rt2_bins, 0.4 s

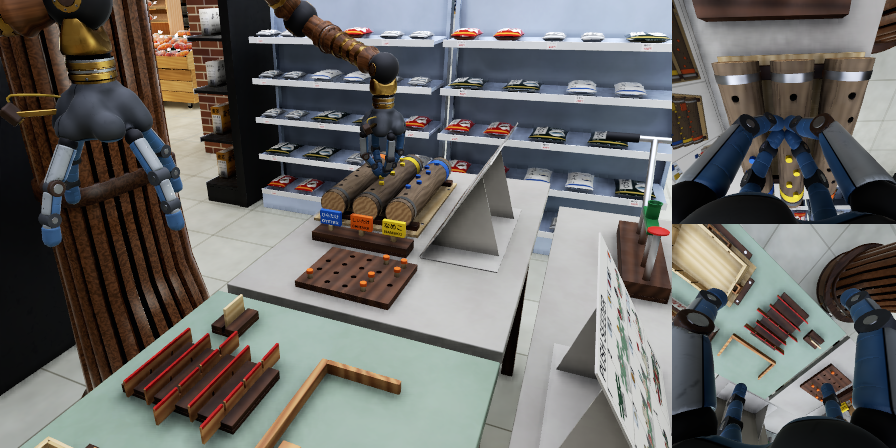R 474 -421 339, 0 0 -100, 0 100 0, 195, tips 0 -110 179, 109 0 179, 0 109 179, -109 0 179. L 519 422 149, 0 0 -100, -68 -73 0, 6, tips 0 14 179, 13 0 179, 0 -12 179, -14 0 178. Base. Camera 1100 -882 621, -45 79 -41, 87 48 -2

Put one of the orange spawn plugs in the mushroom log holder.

0 128 127 128 128 128 128 0 128 128 128 128 128 128 128 128 128 128 128 128 156 72 130 128 127 128 218 128 131 127 131 128 128 128 125 128 125 128 129 128 128 128
